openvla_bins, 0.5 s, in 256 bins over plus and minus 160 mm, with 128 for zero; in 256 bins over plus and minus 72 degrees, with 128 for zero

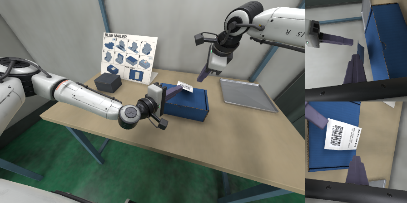R 226 -107 513, -1 39 92, 31 -88 37, 0. L 115 -56 477, 72 -40 56, -4 79 61, 0. Base. Head 15 42. Camera 422, 0 -74 -67

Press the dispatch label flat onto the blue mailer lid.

101 132 142 128 128 128 0 121 145 131 127 122 124 0 128 128 128 128 128
